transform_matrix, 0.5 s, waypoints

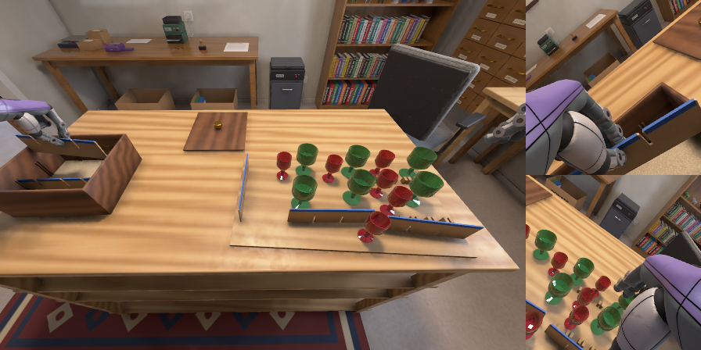R 345 -340 291, 0 0 -100, 100 0 0, 96, tips 15 -12 123, 21 106 124, 4 106 125, -13 107 122. L 581 529 147, 7 -1 -100, -99 11 -7, 0, tips 15 -39 124, 23 -52 125, 6 -53 125, -10 -38 61. Base. Head 0 48. Camera 176 0 457, 67 0 -74, 0 -100 0
right matrix: 0.000 1.000 0.000 0.345 1.000 0.000 0.001 -0.340 0.001 0.000 -1.000 0.291; gripper: 0.096; thumb: 0.015 -0.012 0.123; index: 0.021 0.106 0.124; middle: 0.004 0.106 0.125; ring: -0.013 0.107 0.122
left matrix: -0.107 -0.992 0.071 0.581 -0.994 0.107 -0.005 0.529 -0.003 -0.072 -0.997 0.147; gripper: 0.000; thumb: 0.015 -0.039 0.124; index: 0.023 -0.052 0.125; middle: 0.006 -0.053 0.125; ring: -0.010 -0.038 0.061
base: 0.000 0.000 0.000
head: 0.000 0.837

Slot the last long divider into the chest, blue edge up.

right matrix: 0.000 1.000 0.000 0.345 1.000 0.000 0.001 -0.340 0.001 0.000 -1.000 0.290
left matrix: 0.075 -0.995 0.071 0.584 -0.997 -0.074 0.006 0.528 -0.001 -0.071 -0.997 0.132; thumb: 0.016 -0.046 0.122; index: 0.022 -0.049 0.124; middle: 0.006 -0.050 0.124
